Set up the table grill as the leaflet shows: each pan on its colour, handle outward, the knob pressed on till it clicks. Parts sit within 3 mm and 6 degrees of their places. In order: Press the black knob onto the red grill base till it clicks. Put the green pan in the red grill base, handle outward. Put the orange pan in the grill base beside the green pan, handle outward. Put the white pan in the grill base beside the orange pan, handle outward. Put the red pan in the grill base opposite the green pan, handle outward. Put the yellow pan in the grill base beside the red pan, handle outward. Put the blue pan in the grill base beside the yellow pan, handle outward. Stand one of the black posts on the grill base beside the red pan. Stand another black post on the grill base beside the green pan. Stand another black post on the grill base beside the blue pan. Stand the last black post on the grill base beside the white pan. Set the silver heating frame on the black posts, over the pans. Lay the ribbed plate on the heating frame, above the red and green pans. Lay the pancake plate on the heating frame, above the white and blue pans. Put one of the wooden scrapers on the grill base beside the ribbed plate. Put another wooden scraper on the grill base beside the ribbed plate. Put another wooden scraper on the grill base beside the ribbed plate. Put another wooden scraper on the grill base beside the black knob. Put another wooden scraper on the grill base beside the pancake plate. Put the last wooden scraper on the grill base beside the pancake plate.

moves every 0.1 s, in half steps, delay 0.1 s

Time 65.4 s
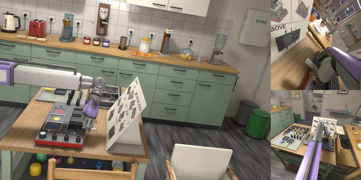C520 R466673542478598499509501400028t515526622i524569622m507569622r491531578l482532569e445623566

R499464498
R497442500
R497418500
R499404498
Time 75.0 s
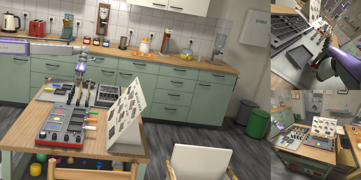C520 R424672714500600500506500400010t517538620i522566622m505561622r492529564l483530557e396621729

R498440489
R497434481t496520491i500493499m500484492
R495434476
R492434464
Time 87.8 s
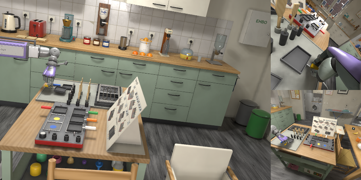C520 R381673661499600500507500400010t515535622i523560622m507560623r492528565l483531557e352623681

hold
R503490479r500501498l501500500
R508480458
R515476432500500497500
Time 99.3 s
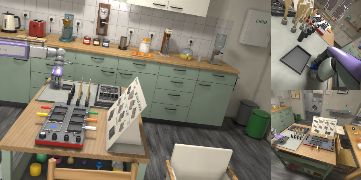C520 R388679686500600500512500401013t515532622i524561623m506561623r491532578l482532570e358627703

Rt502522491i498488497m499490495r500499496l502499496
Rt503528486i498485495m499486493
Rr500499496l502499496
Rt504528487i498485495m499486493r500499496l502499496
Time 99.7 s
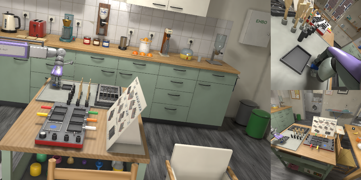C520 R388679687500600500512500401011t515534622i523560622m506560623r491531576l483531567e358627703

Rr500499496l501499496
Rr500499496l501499496
R499492498r500499496l501500497
R499484498r500499496l501500497
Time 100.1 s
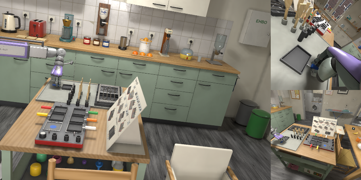C520 R388679687500600500512500401010t515534622i524560622m505560623r492530572l484530562e358627703

R499474498r500499496
R500470497
R500478497r500500496l500501499
hold
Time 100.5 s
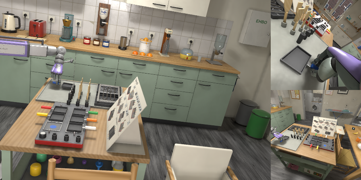C520 R388674687500600500512500401010t515534622i524560622m505560622r492528568l484530559e358623703

hold
R499498498r500500496l500501499
R499494498500500500500
R499478496
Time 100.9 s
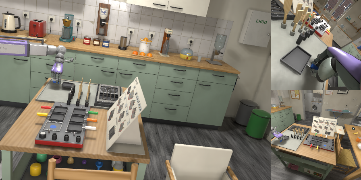C520 R388673686500600500512500401010t515534622i524560622m505560622r492529565l483531557e358623702

R499460493
R501446486
R503438473
R505438451
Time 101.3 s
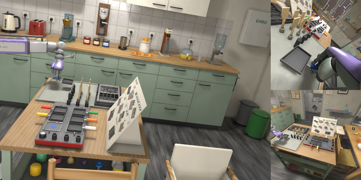C520 R388664684500600500512500401010t515534622i524560622m505560622r492529564l483531556e358617701

R506442431
R509452413
R509466401499502498500
R511482394
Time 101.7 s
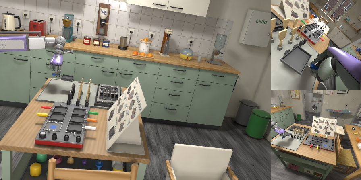C520 R390653669500600501512501401010t515534622i524560622m505560622r492529564l483531556e359607690

R512494392
R513500390500500497500
R512504389
R512508392
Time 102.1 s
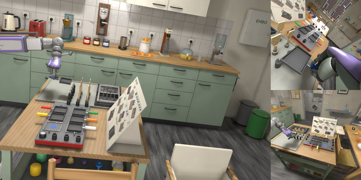C520 R393652646501600501511501401010t515534622i524560622m505560622r492529564l483531556e361605671

R511512394497502497500
R512512392
R512512392
R512512392
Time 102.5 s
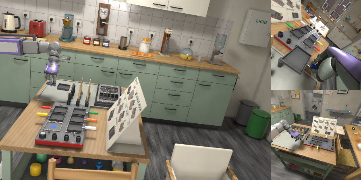C520 R395655623502600501510501401010t515534622i524560622m505560622r492529564l483531556e363607653

R513512393t503528487i497484495
R513510393497500497500
R513510393
R513512393499502496500
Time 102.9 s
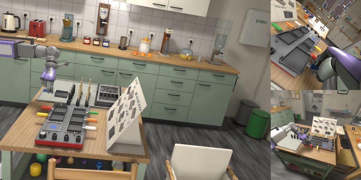C520 R398657600502600500510500401010t514534622i524558622m505559622r492529564l483531556e366609634

R512512392
R511512394
R511512394
R513512393
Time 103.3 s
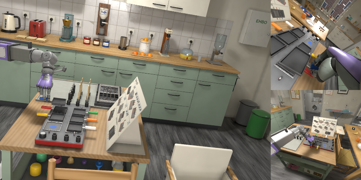C520 R401660577503600501510500400010t514534622i524558622m505559622r492529564l483531556e369611615

R514512392
R513514393497502497500
R511516394
R512518399
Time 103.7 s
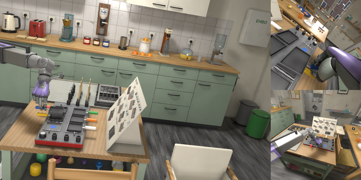C520 R404663554504600500509500400010t514534622i524558622m505559622r492529564l483531556e373614595

R513520409
R507524435t505529486m501487494
R504524465
R502516487500500497500
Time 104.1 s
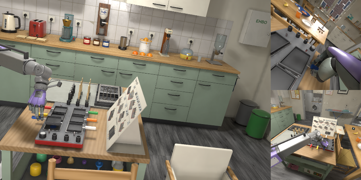C520 R406668537504600500509500400010t514534622i524558622m507559622r492529564l483531556e376618578

Rm498488495
hold
hold
Rt506529485
hold
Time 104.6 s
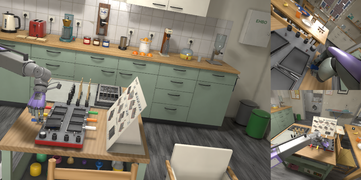C520 R406669536505600500509500400010t514534622i525557622m507560623r492529564l483531556e376620577

R498498504
hold
hold
Rt507529486i496486495m499487494
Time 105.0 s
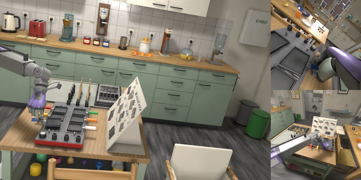C520 R406669537505600500509500400010t514534622i525557622m507560623r492529564l483531556e376620577

hold
R500498500500502500500
R499502498501514502500
R499506498501524502500
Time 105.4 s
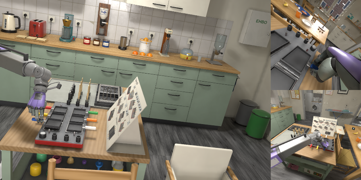C520 R406669537505600500508500400010t516534622i523559622m507559622r492529564l483531556e376620577

R499508498501518502500
R500510500
R498510501
R498508501
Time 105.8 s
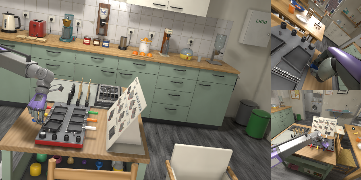C520 R406671536504600501496501400010t517534622i523559622m507559622r492529564l483531556e380621577

Rt503529486m498489495
R500504500
hold
hold
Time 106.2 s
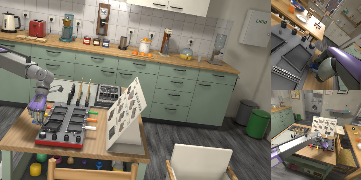C520 R406673536504600500497501400010t516534622i523559622m506559622r492529564l483531556e380622577

hold
R500494500
R500488500
R498486501501490502500
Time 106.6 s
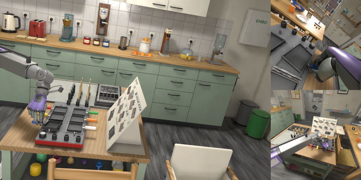C520 R406672536504600500497500400010t516534622i523559622m506559622r492529564l483531556e380622577

R498488501500480500500
R497490500500474500500
R497492500500476500500
R497496500500486500500t502529486
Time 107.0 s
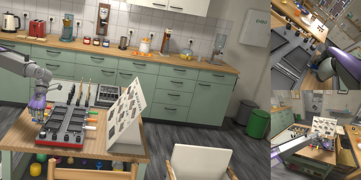C520 R406670536503600501509501400010t516534622i523560622m506559622r492529564l483531556e377620576

hold
R500498500500498497500
hold
hold
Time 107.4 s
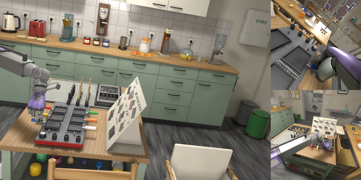C520 R406670536503600501516501401010t516534622i523560622m506559622r492529564l483531556e375620576

R500498503500502497500
R501500504500502494500
R500504503
R498508501
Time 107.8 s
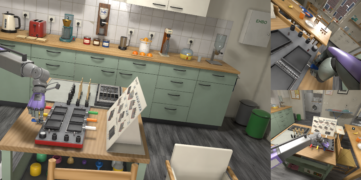C520 R406670536506600502515501401010t516534622i523560622m506559622r492529564l483531556e374620576

R500510500
R500508500
R498504501
hold
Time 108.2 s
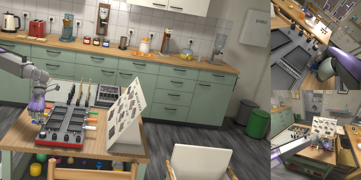C520 R407673536506600502515501401010t516534622i522560622m506559622r492529564l483531556e374622576

hold
Rt501529486i498485495
hold
hold
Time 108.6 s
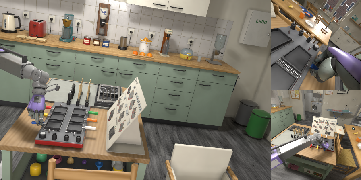C520 R406673536506600502515501401010t515534622i522560622m506559622r492529564l483531556e374623576

Rt501515495i500492498m500494498r500500499
Rt501500500i501500500m500499500r500500501
Rt500499500m500501500r499500500
Ri499501500r500500499
Rt500500499i499501500m500501499r500500499
